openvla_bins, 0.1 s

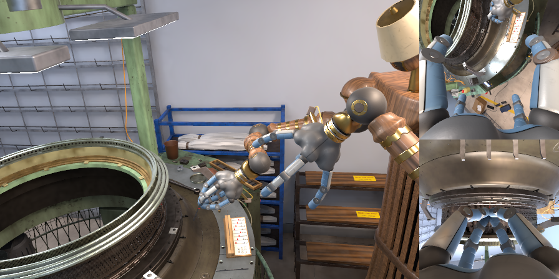R -25 253 1381, -76 58 27, -46 -20 -86, 5, tips 0 -12 178, 11 1 179, 0 13 179, -11 0 179. L 206 91 938, -49 59 64, 57 -34 75, 195, tips 0 110 179, 110 0 179, 0 -110 179, -110 0 179. Camera 996, -7 -91 -41

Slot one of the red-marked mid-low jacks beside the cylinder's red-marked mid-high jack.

117 124 126 129 127 129 0 128 128 128 128 128 128 128 128 128 128 128 128 128 128 128 128 128 128 255 128 128 128 128 128 128 128 128 128 128 128 128
